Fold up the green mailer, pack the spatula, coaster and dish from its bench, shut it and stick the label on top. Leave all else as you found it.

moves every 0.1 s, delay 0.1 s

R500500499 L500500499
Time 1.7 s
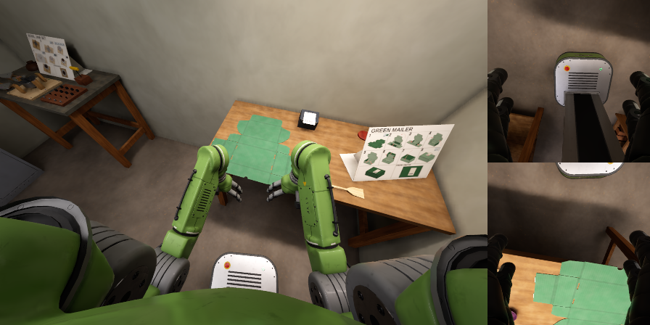C556 R539648311500600500400500508126t518426647i518574647m482574647r482426647e547614240 L474660318500600500600500492126t518574647i518426647m482426647r482574647e449618248

B503503497
B512511488
B523522476
B534531466
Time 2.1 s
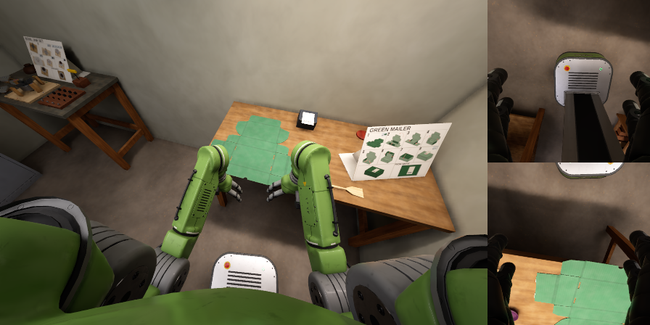C555 R538648312499600501400499508126t518426647i518574647m482574647r482426647e546614241 L474660319500600501600500492126t518574647i518426647m482426647r482574647e448618249

B541537459
B545541456
R499500503 B545540456
B540536460
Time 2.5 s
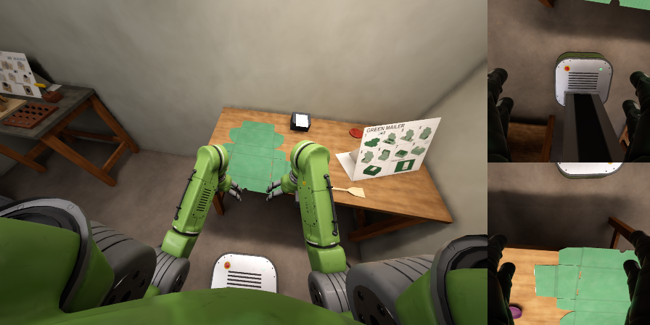C556 R539648311500600500400500508126t518426647i518574647m482574647r482426647e550614238 L474661318500600500600500492126t518574647i518426647m482426647r482574647e452618245

L503498497 B532528468
B521519478
B509509490
hold
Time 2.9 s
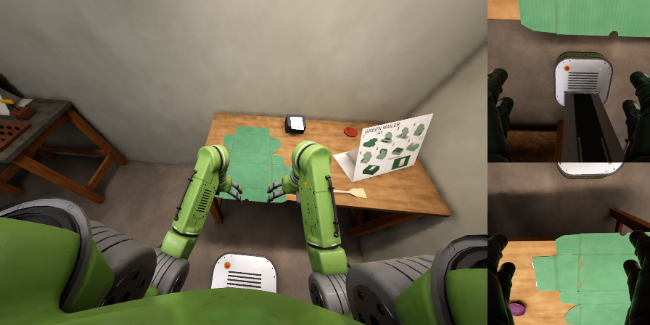C556 R540648310500600500400500508126t518426647i518574647m482574647r482426647e549613237 L475660317500600500600500492126t518574647i518426647m482426647r482574647e451618245

hold
hold
hold
hold
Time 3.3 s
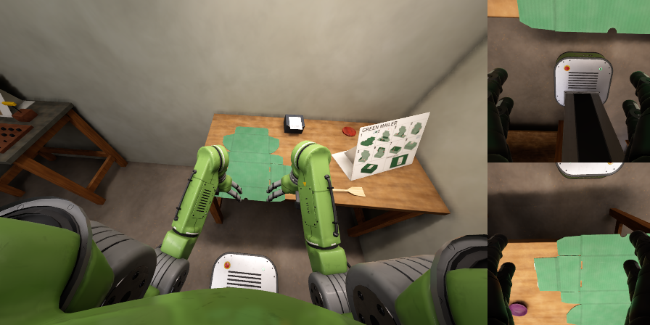C555 R539648312500600500400500508126t518426647i518574647m482574647r482426647e547614241 L474660319500600500600500492126t518574647i518426647m482426647r482574647e448618250

hold
hold
hold
hold
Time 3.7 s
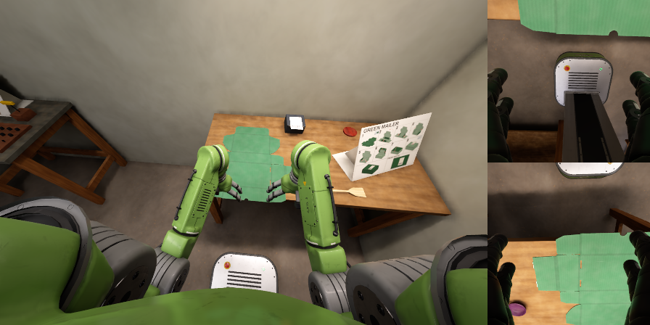C556 R539648311500600500400500508126t518426647i518574647m482574647r482426647e548613239 L474660318500600500600500492126t518574647i518426647m482426647r482574647e449618248

hold
R500502500 L500502500
R500509500e500509500 L500509500e500509500
R500517500e500517500 L499517500e500517500
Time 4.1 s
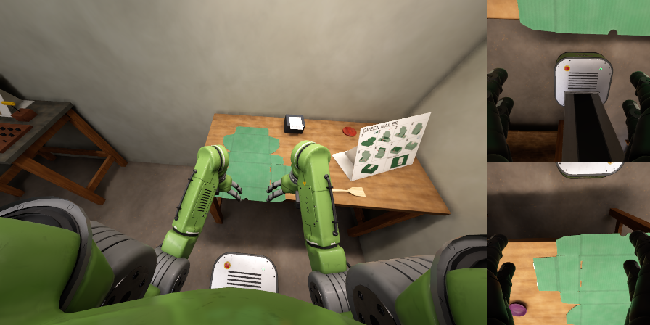C555 R539649311500600500400500508126t518426647i518574647m482574647r482426647e547614240 L474661319500600500600500492126t518574647i518426647m482426647r482574647e449618249

R499523499e500523500 L499524499e500523500
R499524499e500524500 L500524499e500524500
R500521499e500522500 L500521499e500522500
R500514499e500516501 L500514499e500517501
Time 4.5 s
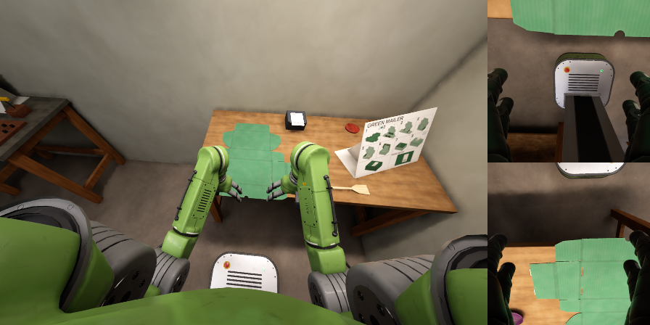C556 R539649311500600500400500508126t518426647i518574647m482574647r482426647e547613240 L474661318500600500600500492126t518574647i518426647m482426647r482574647e449617248

R500506499
hold
hold
hold
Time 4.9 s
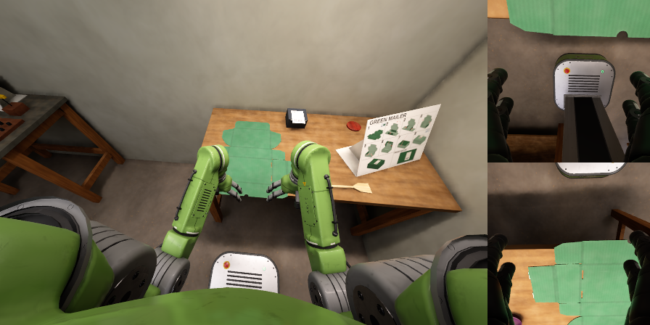C556 R539649311500600500400500508126t518426647i518574647m482574647r482426647e547614240 L474661318500600500600500492126t518574647i518426647m482426647r482574647e449619248

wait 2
L498501501501499501500
L492503505502497504500
L485505510504495507500
L478507516506493510500
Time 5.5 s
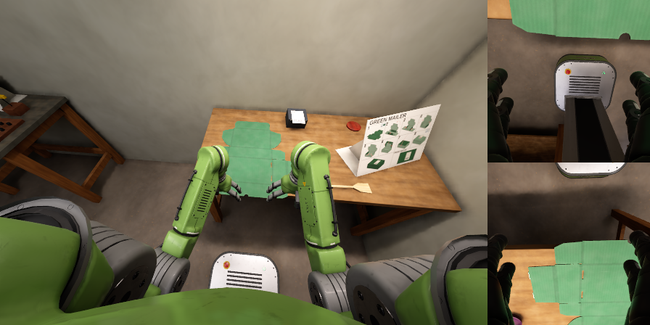C556 R539649311500600500400500508126t518426647i518574647m482574647r482426647e547614240 L473661319498600501600502494126t518574647i518426647m482426647r482574647e449619249

L471508521508491513500
L464507526511488516500
L457504530514487519500e502508505
L452500534517486522500e502507506
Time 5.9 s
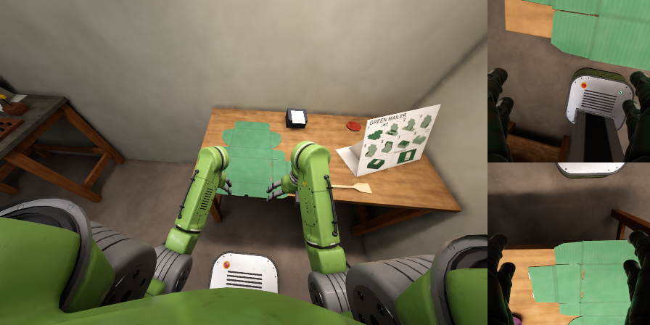C556 R539649311500600500400500508126t518426647i518574647m482574647r482426647e547614240 L461664328480597510598519508126t518574647i518426647m482426647r482574647e450622251

L447494537520486525500
L445486540523486527500
L446478542526488528500
L450469544529491530500
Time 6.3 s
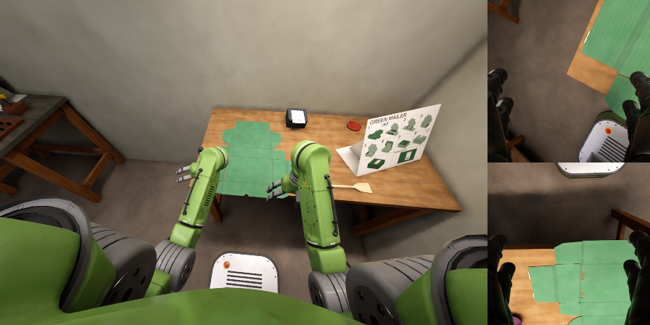C556 R539648311500600500400500508126t518426647i518574647m482574647r482426647e547614240 L439662344446581525583544534126t518574647i518426647m482426647r482574647e451625255

L457460546531495531500
L467452548532500531500
L480447550531506531500
L496445553528513531500
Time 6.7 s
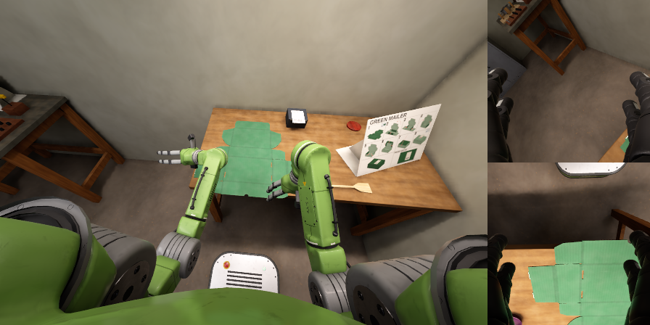C556 R539648311500600500400500508126t518426647i518574647m482574647r482426647e547614240 L419645363418537543557554562126t518574647i518426647m482426647r482574647e452630261

L512446555524519529500
L526451556519524527500
L537459556513527525500
L546469556507530523500e500497520
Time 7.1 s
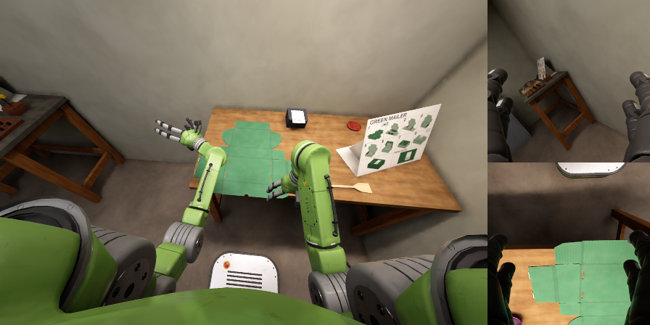C556 R539648311500600500400500508126t518426647i518574647m482574647r482426647e547614240 L422622386426486565550553568126t518574647i518426647m482426647r482574647e453633270

L552478554500531522500e499493520
L554488550494531521500e499491519
Re500501501 L553499545490529519500e498490519
L550507540486527518500
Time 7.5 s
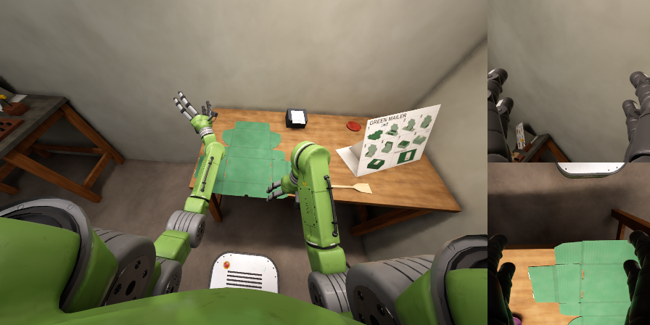C556 R539649311500600500400500508126t518426647i518574647m482574647r482426647e547614239 L443613409464468588556568548126t518574647i518426647m482426647r482574647e454631278

L546516533482525518500
L540523526480524517500
L532530520478521516500
L523535514476518515500e496483517
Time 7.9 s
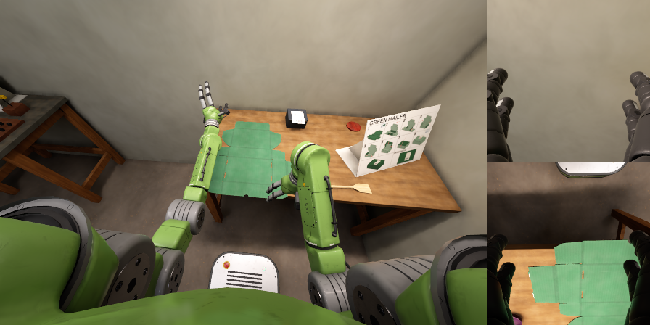C556 R539649311500600500400500508126t518426647i518574647m482574647r482426647e547615239 L463620425503485599547587512126t518574647i518426647m482426647r482574647e453627286

Re500501501 L515538507474515515500e496484516
L505540501473512515500
L498537496474509514500
L491537492475507514500
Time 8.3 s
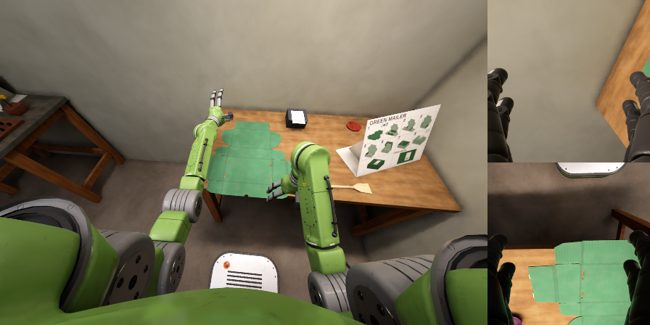C556 R539649311500600500400500508126t518426647i518574647m482574647r482426647e547615239 L470634429522517596529593477126t518574647i518426647m482426647r482574647e451620292

L486531488476505513500e496487514
L482527485477503512500
L478523483478502512500
L477519482480501511500
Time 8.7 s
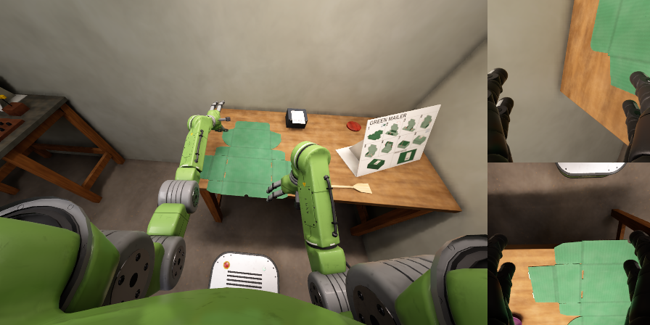C556 R539649311500600500400500508126t518426647i518574647m482574647r482426647e547615239 L466649425523552582509583445126t518574647i518426647m482426647r482574647e450614296

L477515482482500510500
L478511482484499509500
L480507484486499508500
L482506485488500507500
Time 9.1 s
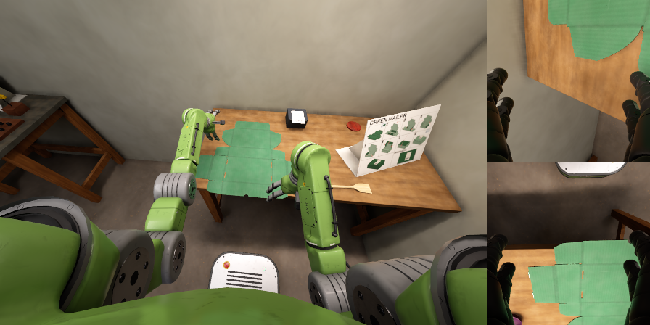C556 R539649311500600500400500508126t518426647i518574647m482574647r482426647e547614239 L455658417513576563497564423126t518574647i518426647m482426647r482574647e448609300

L485503487491500506500
L489502489493499505500
L492501492495499503500
L496499496497500502500
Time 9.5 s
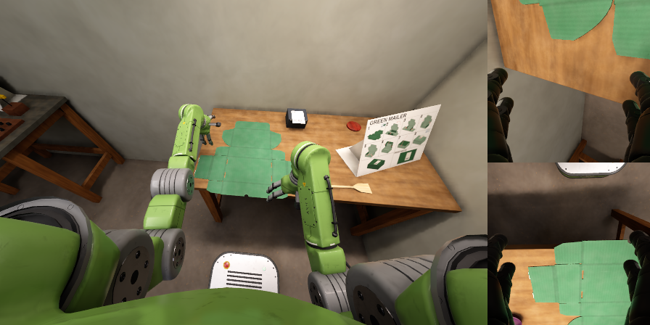C556 R539649311500600500400500508126t518426647i518574647m482574647r482426647e547614239 L449661411506585552492552415126t518574647i518426647m482426647r482574647e447606301

hold
hold
hold
hold
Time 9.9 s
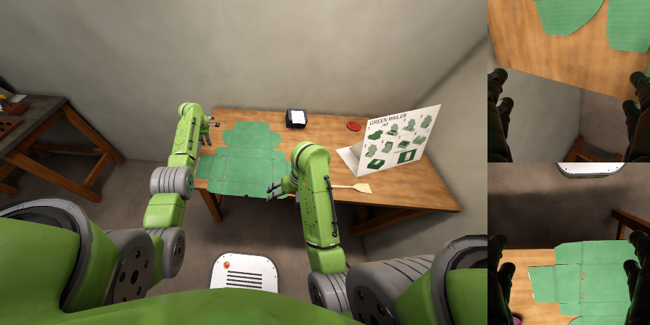C556 R539649311500600500400500508126t518426647i518574647m482574647r482426647e547614239 L447661410505587550492550414126t518574647i518426647m482426647r482574647e447605302

hold
hold
L500498498
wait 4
R502500500500500499500
R506501500500499497500
R511503501501499494500
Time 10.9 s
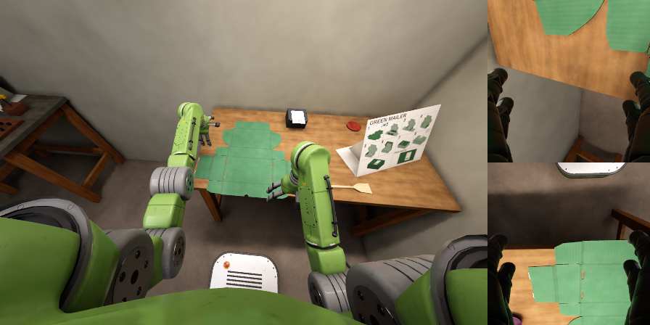C556 R539649311500600500400500508126t518426647i518574647m482574647r482426647e547614239 L447661410505587550492550414126t518574647i518426647m482426647r482574647e447605301

R517504502502498492500
R522505504502498489500e500501499 Le500501501
R527504505502497486500
R531504506503496483500
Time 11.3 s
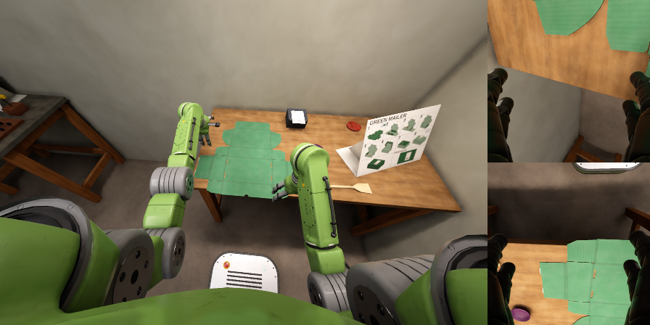C556 R546651312511599502401511506126t518426647i518574647m482574647r482426647e547615239 L447661410505587550492550414126t518574647i518426647m482426647r482574647e447605301

R536502508503495480500
R540499511503494477500
R542495513504493475500
R543490515504492473500
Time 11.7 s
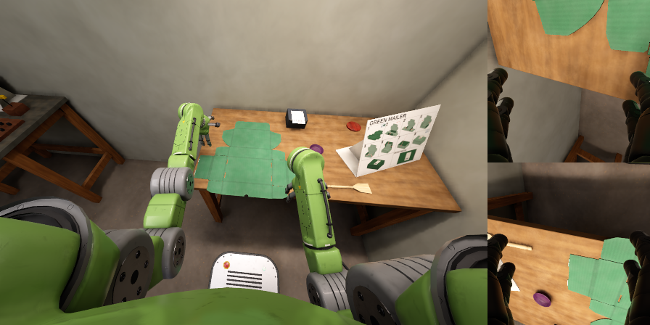C556 R561652316536593507407536500126t518426647i518574647m482574647r482426647e547618239 L447661410505587550492550414126t518574647i518426647m482426647r482574647e447606301

R542485517504490471500
R540479520504488469500
R535473524504486467500
R529469527504484465500
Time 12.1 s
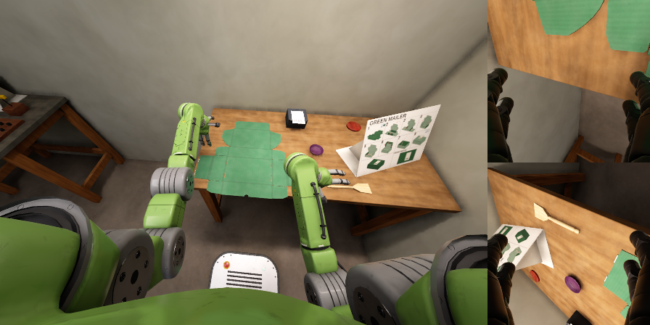C556 R579646324567572518428569491126t518426647i518574647m482574647r482426647e547622239 L447661410505587550492550414126t518574647i518426647m482426647r482574647e447606301

R520465531503482464500
R509462534503480464500
R497461537502477464500
R484463539500475463500
